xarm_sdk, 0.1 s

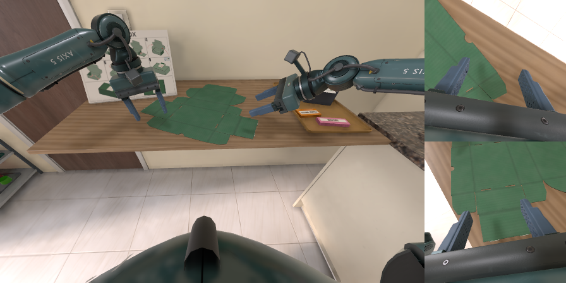R 540 -168 1020, 44 68 -59, 89 -43 17, 73. L 528 170 1007, 2 -14 -99, -25 96 -14, 75. Base. Camera 112 -4 1261, 73 -3 -68, -5 -100 0
right.set_servo_cartesian([540.0, -167.9, 1019.8, 164.1, -52.2, 76.6])
right.set_gripper_position(567)
left.set_servo_cartesian([528.0, 170.2, 1006.9, -172.1, -1.1, -165.5])
left.set_gripper_position(581)
base.move(0.0, 0.0, 0.0)

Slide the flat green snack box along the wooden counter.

right.set_servo_cartesian([546.9, -154.3, 1020.8, 165.0, -47.5, 74.5])
right.set_gripper_position(293)
left.set_servo_cartesian([551.5, 168.0, 1009.7, -167.8, -2.3, -157.9])
left.set_gripper_position(307)
base.move(0.0, -0.1, 0.0)
